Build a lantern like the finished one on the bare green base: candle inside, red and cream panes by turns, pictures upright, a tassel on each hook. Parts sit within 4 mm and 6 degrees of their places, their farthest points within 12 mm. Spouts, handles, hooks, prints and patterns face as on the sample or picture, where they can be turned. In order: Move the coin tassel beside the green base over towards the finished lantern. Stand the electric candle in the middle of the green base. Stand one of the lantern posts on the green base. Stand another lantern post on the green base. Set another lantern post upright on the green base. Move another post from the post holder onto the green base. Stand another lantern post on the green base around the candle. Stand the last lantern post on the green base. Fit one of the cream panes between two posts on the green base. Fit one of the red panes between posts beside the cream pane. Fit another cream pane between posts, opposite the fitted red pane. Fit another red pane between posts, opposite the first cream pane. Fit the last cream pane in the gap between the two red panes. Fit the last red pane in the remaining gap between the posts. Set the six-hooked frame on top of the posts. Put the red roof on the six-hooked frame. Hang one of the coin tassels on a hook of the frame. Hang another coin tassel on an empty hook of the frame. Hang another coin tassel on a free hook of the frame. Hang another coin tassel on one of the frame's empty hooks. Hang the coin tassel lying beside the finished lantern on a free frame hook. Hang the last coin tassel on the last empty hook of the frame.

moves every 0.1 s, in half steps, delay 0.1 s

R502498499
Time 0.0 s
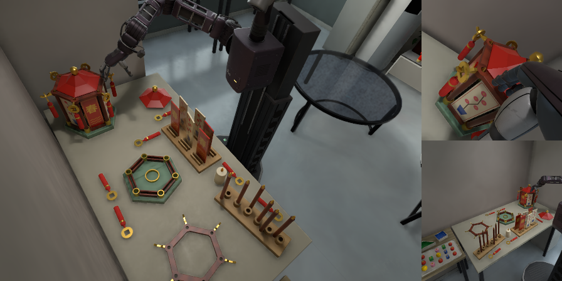C552 R425664454500600500409500459081t513490603i518589604m503590605r489590602l476588586e465619529

hold
Ri501500500r500491501l500498501
Rm501500500r500464495l502480506
Ri502500500m502500500r502446473l505455497
Rr502456456l506448473
Rl504467460
Rl502489468
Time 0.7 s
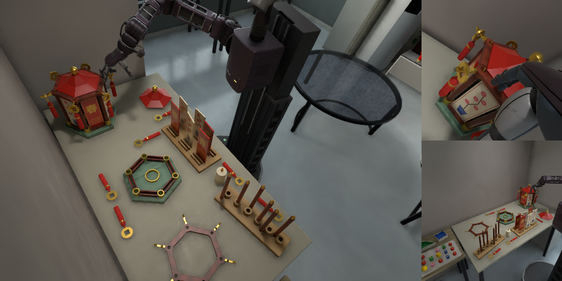C552 R425664454500600500409500459081t513490603i520589604m505590605r491537578l481543583e465619529

Rl500500488
Rr500500498l501500498
Rr500500498l500500498 B501503503
Rl500500498 B504510512
Rr500500498 B509521523
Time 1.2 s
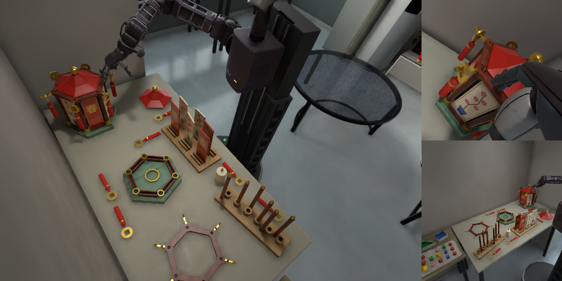C552 R425664454500600500409500459081t513489603i520589604m505590605r491533558l482532552e465619529

R503500491l500500499 B514532535
B517542545
Rr500501499 B519551555
B521557562
B523561566
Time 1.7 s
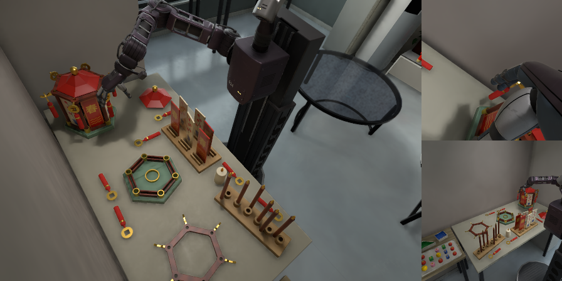C552 R431664421500600500414500449081t513489603i520589604m505590605r491533557l482532550e462619495

B523563569
B523565570
B523562568
B522559564
B520553558
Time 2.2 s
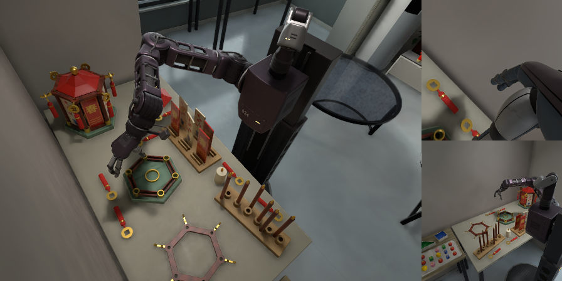C552 R455664354500600500429500430081t513489603i520589604m505590605r491534556l482532550e467619433

B517546550
B515537541
B511527530
B507517519
hold
